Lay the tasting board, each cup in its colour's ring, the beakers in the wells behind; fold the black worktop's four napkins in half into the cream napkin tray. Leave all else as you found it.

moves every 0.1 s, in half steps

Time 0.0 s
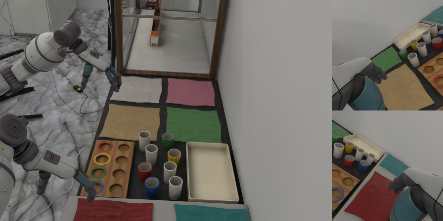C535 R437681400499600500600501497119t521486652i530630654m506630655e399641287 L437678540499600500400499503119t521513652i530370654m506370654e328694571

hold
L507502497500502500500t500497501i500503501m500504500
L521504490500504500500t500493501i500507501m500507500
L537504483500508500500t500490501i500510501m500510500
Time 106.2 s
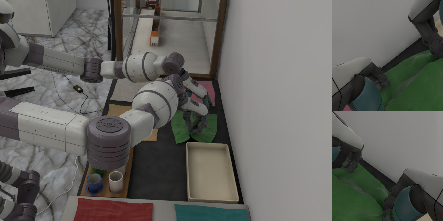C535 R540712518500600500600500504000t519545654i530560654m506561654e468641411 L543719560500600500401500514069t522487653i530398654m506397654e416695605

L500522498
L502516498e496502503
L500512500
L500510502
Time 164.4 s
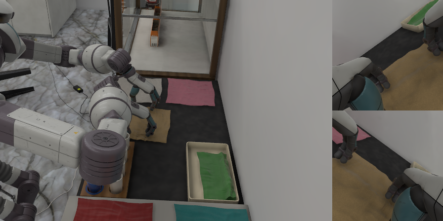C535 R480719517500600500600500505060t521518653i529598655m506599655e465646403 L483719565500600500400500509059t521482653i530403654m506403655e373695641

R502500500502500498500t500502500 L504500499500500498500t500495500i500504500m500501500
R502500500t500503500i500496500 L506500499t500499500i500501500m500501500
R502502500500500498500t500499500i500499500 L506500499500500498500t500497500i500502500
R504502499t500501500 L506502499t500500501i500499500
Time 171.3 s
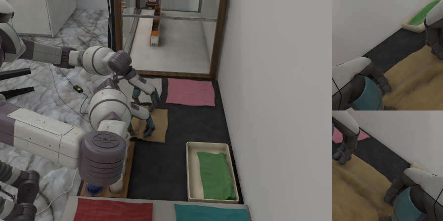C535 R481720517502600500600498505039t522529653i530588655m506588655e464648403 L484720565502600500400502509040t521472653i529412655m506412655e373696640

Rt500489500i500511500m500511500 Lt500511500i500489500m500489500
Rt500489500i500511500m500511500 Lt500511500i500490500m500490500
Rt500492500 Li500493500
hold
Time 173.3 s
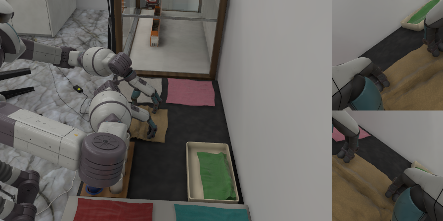C535 R481722517502600500600498505068t521514653i530602655m506602655e464649403 L484722565502600500400502510068t521486653i530398655m506398655e372696641

R500504500t500509500i499494500m500493500 Lt500491500i500507500m500507500
Rt500512500i500491500m500490500 Lt500488500i500510500m500510500
Rt500501500i500490500m500489500 Lt500488500i500511500m500511500
Ri500489500m500489500 Lt500489500i500511500m500511500
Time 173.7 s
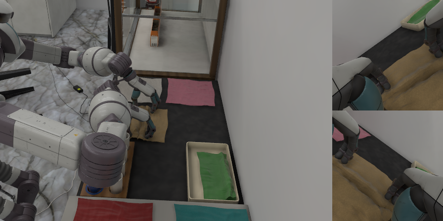C535 R480722517502600500600498505052t521520654i530593655m506592655e464649403 L484722565502600500400502510050t521478654i530408655m506409655e372696641

Ri500489500m500489500 Lt500489500i500510500m500511500
Rm500494500 Lt500488500i500506500m500506500
Ri500493499m500494499 Lt500487499i500506500m500506500
Rt500504500i500496499m500499499 Lt500492499i500505500
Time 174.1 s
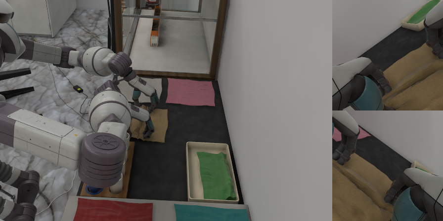C535 R481722517502600500600498505042t521519653i530581655m506581655e464649403 L484722565501600500400501509030t521469654i529418655m506419655e372696641

Rt501508499i500495498m500498499 Li500502500m500502500
Rt501511499i500495499m500498500 Lt501493498i500503499m500502499
Rt501510499i500495499m500497500 Lt501489497i500505498m500503498
Rt500508500i500496500m500497500 Lt501490498m500503499
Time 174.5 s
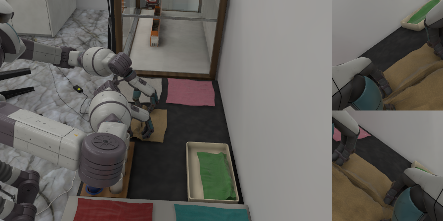C535 R481723517502600500600498505030t522527653i530576653m506578654e464649403 L484723565502600500400502510018t522462652i529423654m506423654e372696641

Rt500506500i500496500m500497500
Rt500506500i500496500m500496500
R500504500t500506499i500495499m500496499 Li500501500m500501500
Rt500506499i500495499m500496499
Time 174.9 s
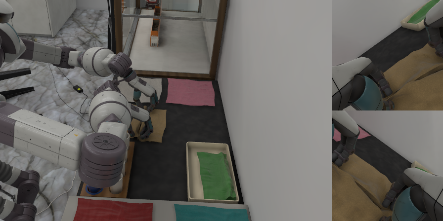C535 R481723517502600500600498505020t522531653i530571653m506574654e464649403 L484723565502600500400502509011t522456652i529426653m506425654e372697641

Rt500506499m500496500 Lt500501500
Ri500497500 Lt500502501i500499501
Rt500504499m500498500 Lt500503501
Rt500503500i500499501m500498500 Lt499503501
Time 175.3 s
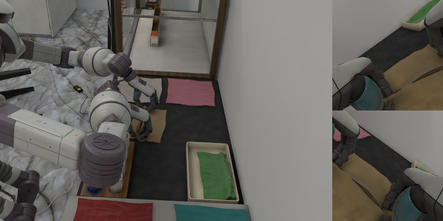C535 R481723517502600500600498505013t522535652i530567653m506570654e464649403 L484723565502600500400502509012t522457652i529425654m506425654e372696641

Rt500501500 L500502500
Rt500500501i500500501 Lm500500501
Lt500503501
Rm500499500
Ri500499500
Rm500498501
hold
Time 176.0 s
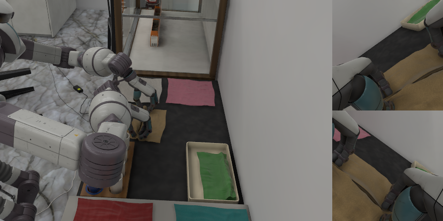C535 R481723517502600500600498505010t522536653i530566654m506567654e464649403 L484723565502600500400502509013t522458652i529425654m506425655e372696641

hold
Rt500501500i500499500m500499500
hold
hold
Ri500499500m500499500
hold
hold
Rt500501500i500499500
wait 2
Rt500507499i500495499m500497499 Lt500497499i500503499m500502499
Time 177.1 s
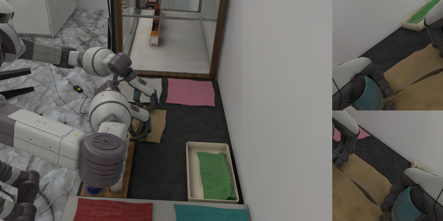C535 R481722517502600500600498505008t521536653i530564654m506565655e464649403 L484723565502600500400502509012t522458652i529425654m506425655e372696641

Rt501516496i500490496m500494497 Lt501488497i500509498m500505498
Rt502526492i499484493m500492496 Lt502479493i500514496m500508497
R500502500t503525491i499484493m500492496 Lt502479492i500513495m500507497
Li500512495m501506498
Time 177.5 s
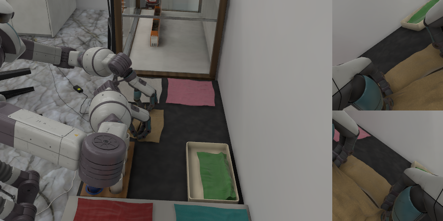C535 R481722517502600500600498505000t522542652i531561654m505561653e464649403 L484723565502600500400502509000t523450651i530431653m506432652e372697641

Ri499483493m501493497 L500498500t502482493i500513495
R500502500t502524492m501493497 Lm500505498
Ri499482492m501493497 Lt501482493i499514495
Rt504525491m501492497 Lt501481493m500505498
Rt504526491 Li499515495
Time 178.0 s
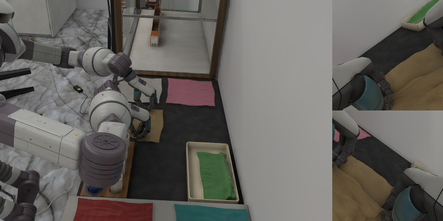C535 R481722517502600500600498505000t521542652i528561654m506559653e464649403 L484723565502600500400502509000t523450651i530430654m506433652e372696641

hold
Rm501492496 Lt501480492i499516494m500505498
Lm500506498
hold
Li499516494
Lt501479492
hold
Lt502478491i500517493m501506498
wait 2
R500502500e501496504 L500498502
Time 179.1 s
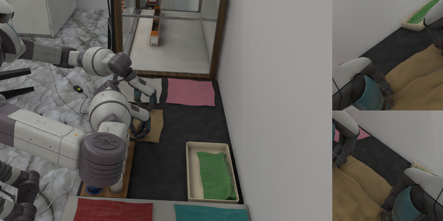C535 R481722517502600500600498505000t521542652i528561654m506559654e464649403 L484722565502600500400502509000t523451652i531431654m506435653e372696641

R500498498e501492504 L500496500
R500496500 L500494500
R500494500 L500492500
R500490500 L500490500
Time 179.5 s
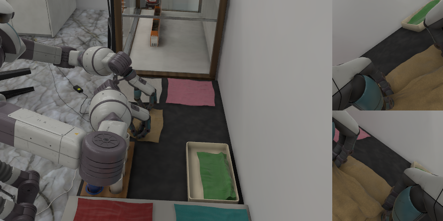C535 R481722517502600500600498505000t521543652i528561654m506559654e464648403 L484722565502600500400502509000t524451652i531431654m506435653e372696641

R500488498 L500488500
R500486498 L500486500
R500486500 L500484500
R500484500 L500484500
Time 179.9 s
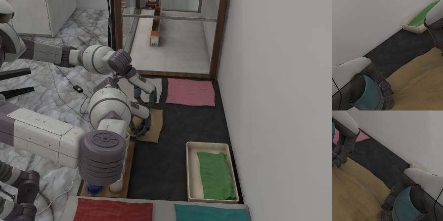C535 R481718517502600500600498505000t521543652i528561654m506559654e464647403 L484718565502600500400502509000t524451652i531431654m506435653e373695641

R500484500 L500484500
R500482498 L500484500
R500482500 L500482502
R500482500e502482498 L500482502
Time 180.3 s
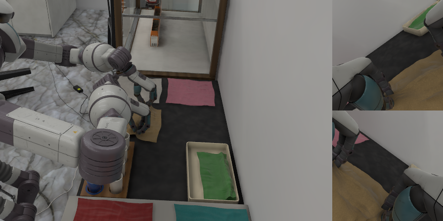C535 R481715517502600500600498505000t521543652i528561654m506559654e464645402 L484715565502600500400502509000t524451652i531431654m506435653e374694641

R500484500 L500484500
R500486500 L500486500
R500492500
L502496500
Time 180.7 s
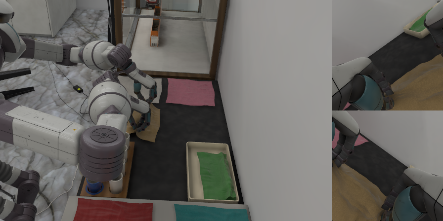C535 R481712517502600500600498505000t521543652i528561654m506559654e465643402 L484712565502600500400502509000t524451652i531431654m506435653e375693641

L500500500
hold
hold
hold
R502492500 L502492502
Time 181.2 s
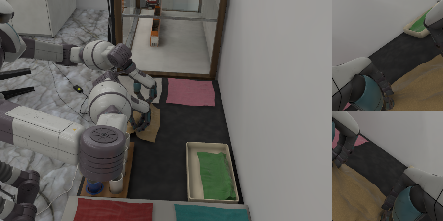C535 R481712517502600500600498505000t521543652i528561654m506559654e465643402 L484712565502600500400502509000t524451652i531431654m506435653e376693641

R504480499 L502482502
R508470499 L504472499
R510466498 L506464497
R516458497 L511456496
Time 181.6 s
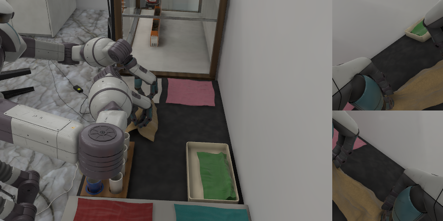C535 R482706517502600500600498505000t521543652i528561654m506559654e465640402 L485706565502600500400502509000t524451652i531431654m506435653e378691641

R522452496e498468490 L517452495
R531452492e496466489 L529448493
R543450488500500502500e493470485 L539448489500500502500
R552454484e492478479 L544454486
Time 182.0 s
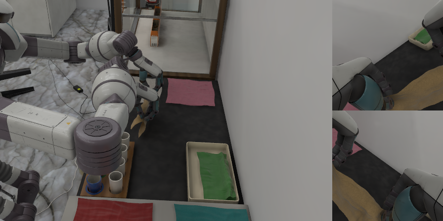C535 R490695515501600500600499505000t521543652i528561654m506559654e464634399 L492694563501600500400501509000t524451652i531431654m506435653e387687638

R558460481e492480481 L545464481e552480476
R559466477500500502500e490484478 L551466476
R558466471e487482476 L554466472500500500500
R549476458 L547478459500500502500
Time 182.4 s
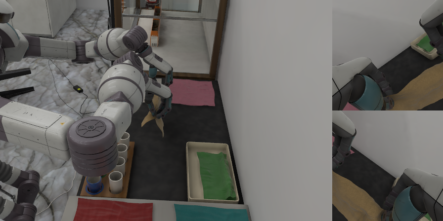C535 R502687510500600500600500504000t521543652i528561654m506559654e462630394 L503687557500600499400500509000t524451652i531431654m506435653e399683632

R545478449500500500500 L543478447
R533488439 L531486437
R524494432e469496443 L522492433
R517496430 L515496430
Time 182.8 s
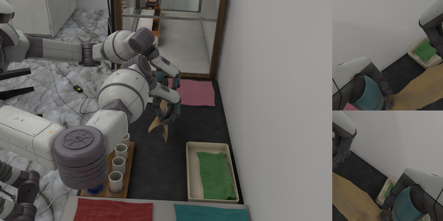C535 R509685497500600500600500504000t521543652i528561654m506559654e456629384 L509685544500600500400500509000t524451652i531431654m506435653e410682622

R515496428 L511498431
R513502428 L511502429
R513502428 L511502429
R511502429e459500447 L509502429e534494455
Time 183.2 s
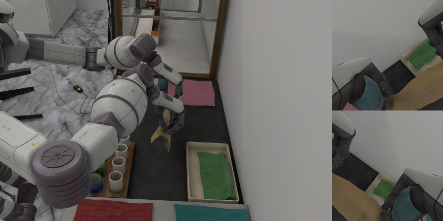C535 R512685481500600500600500505000t521543652i528561654m506559654e448631372 L511685529500600500400500509000t524451652i531431654m506435653e418682611

R509502429e458498447 L507502428
R507504428e456504447 L507502428
R505506428e454504448 L505506428
R505506428 L505506428
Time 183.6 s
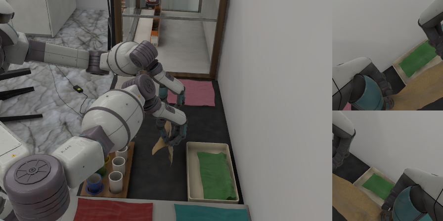C535 R513686466500600500600500505000t521543652i528561654m506559654e439631361 L513686513500600500400500509000t524451652i531431654m506435653e425682601

R503504428 L503504428
R501508431 L501508431
R502506435 L502504435
R503506442 L501506441
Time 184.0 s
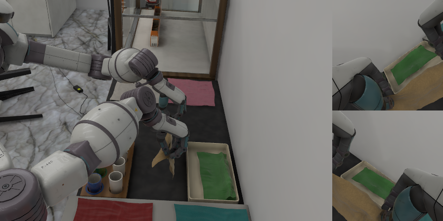C535 R513687451500600500600500505000t521543652i528561654m506559654e429633351 L513687499500600500400500509000t524451652i531431654m506435653e430682590

R503504449 L503506449
R502502457 L502504459e515494471
R502502465e476496482 L502502465e512492477
R501502473 L501502473
